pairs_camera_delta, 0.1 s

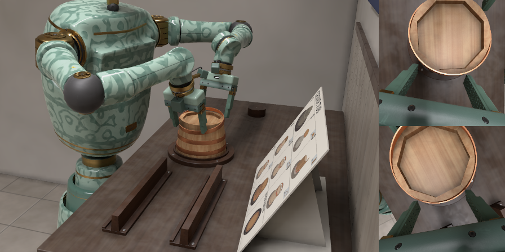R 0 -2 1304, 15 80 59, 85 20 -49, 85. L 77 -47 1416, -18 98 10, -85 -21 48, 85. Base. Camera 586, 2 -93 -36

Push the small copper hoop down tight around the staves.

R: position x=-6 y=+7 z=-5 rotation rx=+0.0 ry=-0.1 rz=-0.1 | L: position x=+5 y=-27 z=-3 rotation rx=+0.5 ry=-4.9 rz=-3.4 | base forward=+0 left=+0 turn_left=+0.0
